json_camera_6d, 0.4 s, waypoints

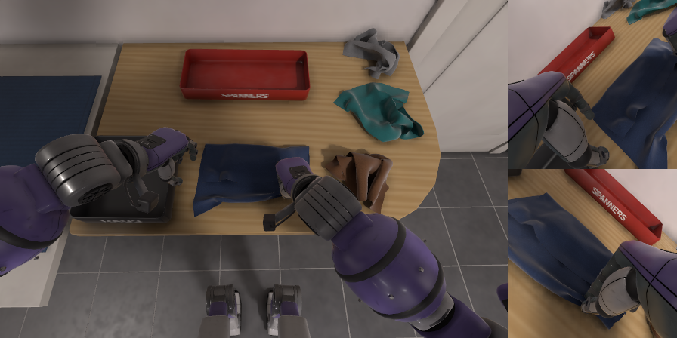R 70 49 567, 1 43 90, -18 -88 43, 0, tips 15 40 125, 17 53 126, 6 45 63, -10 43 56. L -143 -2 516, 7 41 91, -42 84 -34, 27, tips 15 -18 124, 15 -77 125, 7 -43 75, -10 -40 66. Base. Head 0 66. Camera 558, 0 -41 -91
{"right": {"position": [0.070, 0.049, 0.567], "rotation": [-0.983, 0.169, -0.075, -0.184, -0.885, 0.428], "gripper": 0.000, "thumb": [0.015, 0.040, 0.125], "index": [0.017, 0.053, 0.126], "middle": [0.006, 0.045, 0.063], "ring": [-0.010, 0.043, 0.056]}, "left": {"position": [-0.143, -0.002, 0.516], "rotation": [0.904, 0.359, -0.231, -0.421, 0.841, -0.341], "gripper": 0.027, "thumb": [0.015, -0.018, 0.124], "index": [0.015, -0.077, 0.125], "middle": [0.007, -0.043, 0.075], "ring": [-0.010, -0.040, 0.066]}, "base": [0.000, 0.000, 0.000], "head": [-0.001, 1.153]}

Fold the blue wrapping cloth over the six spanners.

{"right": {"position": [0.070, 0.035, 0.548], "rotation": [-0.982, 0.170, -0.076, -0.186, -0.885, 0.427], "gripper": 0.000, "thumb": [0.017, 0.061, 0.117], "index": [0.020, 0.032, 0.117], "middle": [0.006, 0.045, 0.063], "ring": [-0.010, 0.043, 0.056]}, "left": {"position": [-0.142, -0.002, 0.515], "rotation": [0.903, 0.362, -0.229, -0.423, 0.840, -0.339], "gripper": 0.027, "thumb": [0.015, -0.018, 0.124], "index": [0.015, -0.077, 0.125], "middle": [0.007, -0.043, 0.075], "ring": [-0.010, -0.040, 0.066]}, "base": [0.000, 0.000, 0.000], "head": [-0.001, 1.150]}
